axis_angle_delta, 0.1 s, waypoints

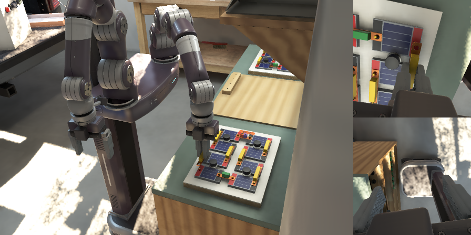R 101 -423 158, 0 1 -100, -99 -17 0, 94. L 384 -235 81, 1 -6 -100, -100 1 -2, 11. Base. Camera 681 -1010 782, -37 75 -56, 91 40 -7

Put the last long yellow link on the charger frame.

right position: 0.0 0.0 0.0; rotation: -0.27 0.11 0.96 0.9
left position: 0.1 0.1 -0.8; gripper: 0.0
base: 0.0 0.1 0.0
